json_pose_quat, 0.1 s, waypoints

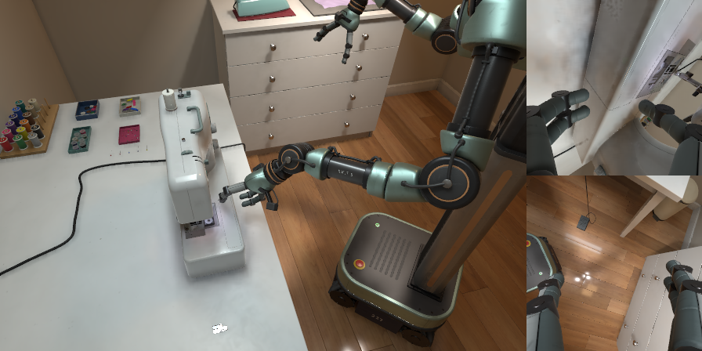R 532 -247 944, 33 28 -90, 91 -34 23, 126, tips 0 -75 146, 12 74 147, -12 74 147. L 485 489 827, 62 30 -72, 33 74 59, 59, tips 0 39 138, 12 -38 139, -12 -38 139. Camera 99 972 1540, 36 -60 -71, -86 -52 0
{"right": {"position": [0.532, -0.247, 0.944], "rotation": [0.017, -0.788, -0.575, -0.221], "gripper": 0.126, "thumb": [0.000, -0.075, 0.146], "index": [0.012, 0.074, 0.147], "middle": [-0.012, 0.074, 0.147]}, "left": {"position": [0.485, 0.489, 0.827], "rotation": [0.278, 0.261, 0.890, 0.248], "gripper": 0.059, "thumb": [0.000, 0.039, 0.138], "index": [0.012, -0.038, 0.139], "middle": [-0.012, -0.038, 0.139]}}

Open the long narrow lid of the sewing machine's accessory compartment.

{"right": {"rotation": [0.017, -0.788, -0.575, -0.222]}, "left": {"position": [0.493, 0.493, 0.812], "rotation": [0.279, 0.260, 0.890, 0.249], "gripper": 0.060, "index": [0.012, -0.038, 0.138], "middle": [-0.012, -0.038, 0.138]}}
